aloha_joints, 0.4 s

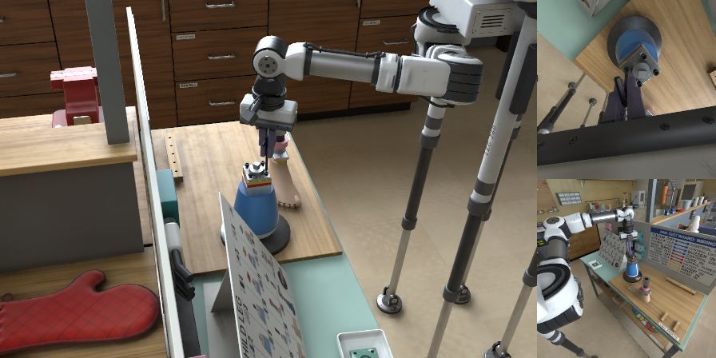R joints -73 110 86 94 -110 -92 -85, 720 205 1071, 0 -1 -100, 89 -46 1, 4. Torso joints 666. Base. Camera 988 1281 1865, -19 -76 -62, -97 23 3
[-1.271, 1.916, 1.508, 1.645, -1.923, -1.598, -1.486, 0.04, 0.666, 0.000, 0.000, 0.000]

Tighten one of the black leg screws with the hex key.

[-1.271, 1.909, 1.508, 1.645, -1.921, -1.598, -2.402, 0.00, 0.667, 0.000, 0.000, 0.000]
